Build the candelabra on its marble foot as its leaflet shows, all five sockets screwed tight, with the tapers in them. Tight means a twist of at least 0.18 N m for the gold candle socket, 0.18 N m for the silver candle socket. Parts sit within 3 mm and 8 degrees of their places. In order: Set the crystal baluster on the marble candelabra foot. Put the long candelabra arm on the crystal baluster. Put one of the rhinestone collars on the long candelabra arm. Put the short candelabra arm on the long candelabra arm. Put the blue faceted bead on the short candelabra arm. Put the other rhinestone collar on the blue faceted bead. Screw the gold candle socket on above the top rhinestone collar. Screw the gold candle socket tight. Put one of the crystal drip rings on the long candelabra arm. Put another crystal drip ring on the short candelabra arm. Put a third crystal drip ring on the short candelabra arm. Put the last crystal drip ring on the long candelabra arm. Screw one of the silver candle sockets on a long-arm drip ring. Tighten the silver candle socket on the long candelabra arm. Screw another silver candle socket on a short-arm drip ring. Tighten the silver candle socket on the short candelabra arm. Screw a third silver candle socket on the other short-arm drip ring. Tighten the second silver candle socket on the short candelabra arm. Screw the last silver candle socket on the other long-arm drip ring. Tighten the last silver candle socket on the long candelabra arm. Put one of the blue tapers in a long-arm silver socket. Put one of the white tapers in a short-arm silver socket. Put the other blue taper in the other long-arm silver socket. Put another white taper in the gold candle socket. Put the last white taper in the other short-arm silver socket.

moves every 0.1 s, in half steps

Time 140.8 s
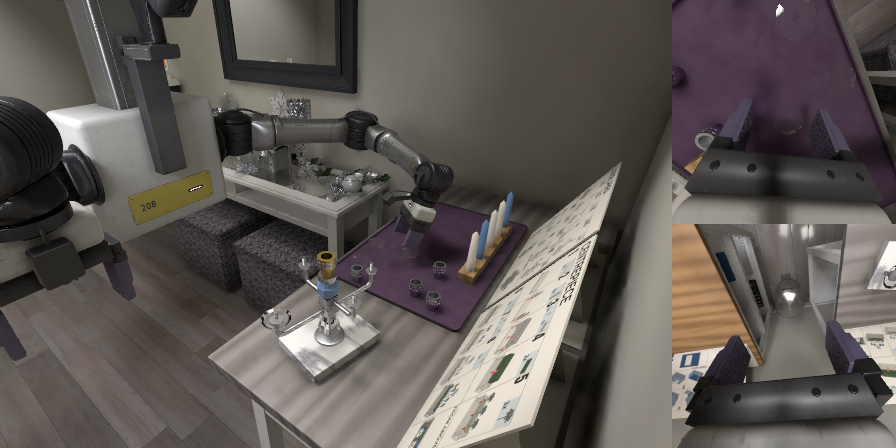C529 R428570328500600500563500578094e351551329 L544635469466594495485500599070e518579540

L519518523
L510508511501500497500
L506504504
hold
hold
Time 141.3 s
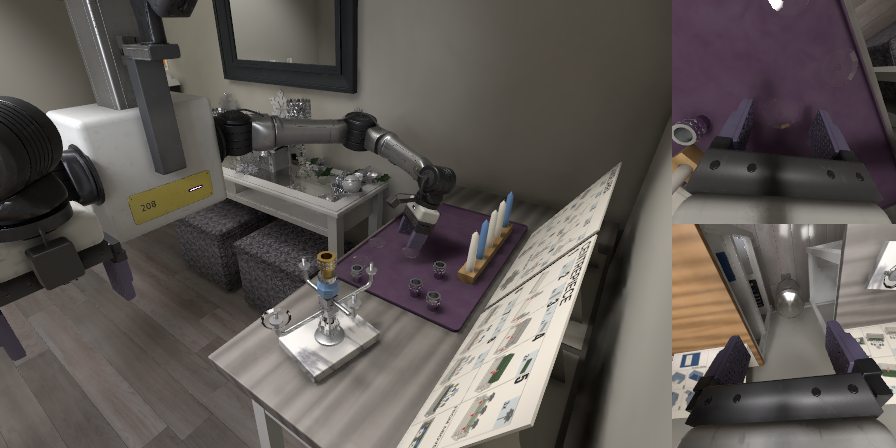C529 R428570328500600500563500578094e351551329 L547638473467594495485500599070e517580541

hold
L499512498
L500526500
L498534501
L498536501
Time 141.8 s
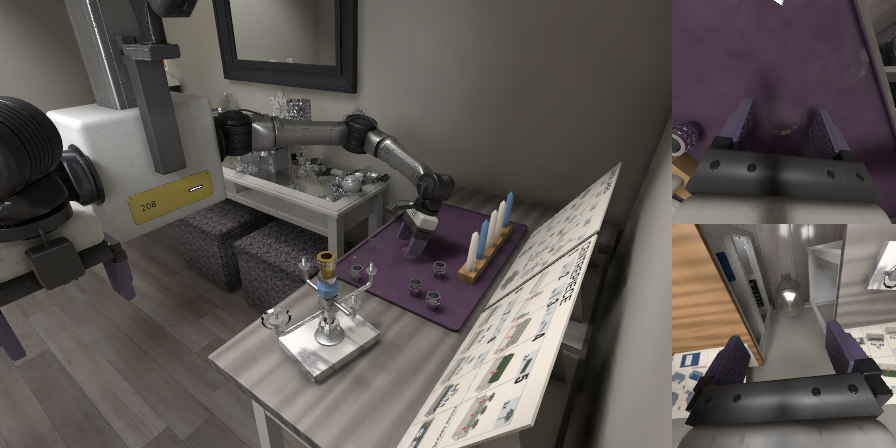C529 R428570328500600500563500578094e351551329 L547644472466594495485500599070e517582541

L500528500
L502518499
L501510502
hold
L500500500
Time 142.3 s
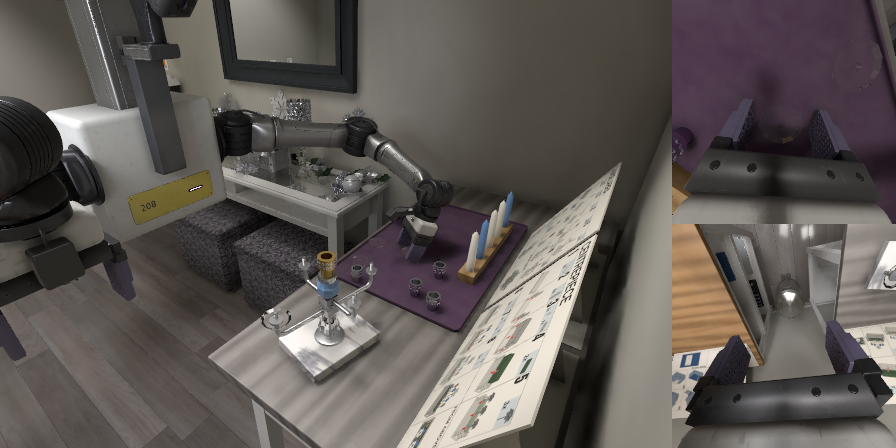C529 R428570328500600500563500578094e351551329 L547647473466594495485500599070e517584540

L502498499500500500478
hold
L500500500
hold
hold
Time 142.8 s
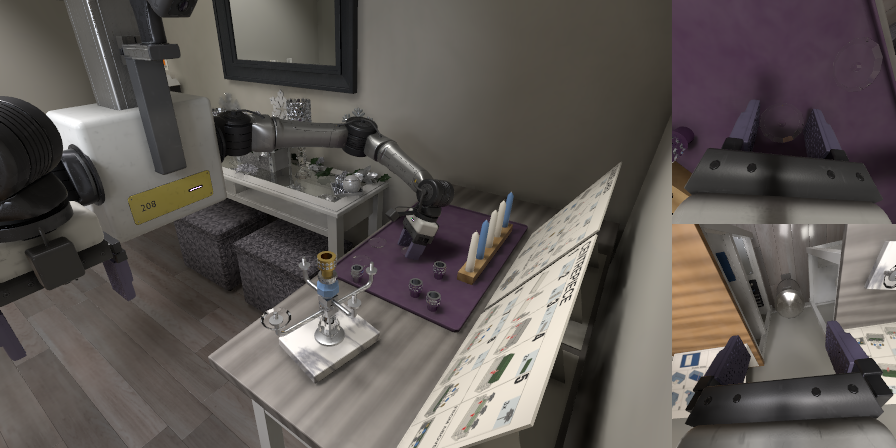C529 R428570328500600500563500578094e351551329 L547647473466594495485500599053e517584540

hold
hold
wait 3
L497482492
L493462481500498500500
L484450455500496500500
